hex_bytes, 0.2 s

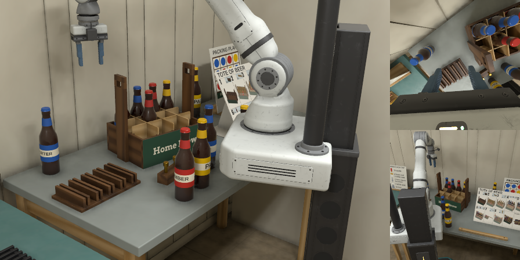R -338 363 1586, 1 100 1, 91 -1 42, 56. Base. Camera 733, 1 35 94, 100 -2 0

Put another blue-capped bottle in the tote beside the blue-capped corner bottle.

7B65C18438037F78BD7CF800800800
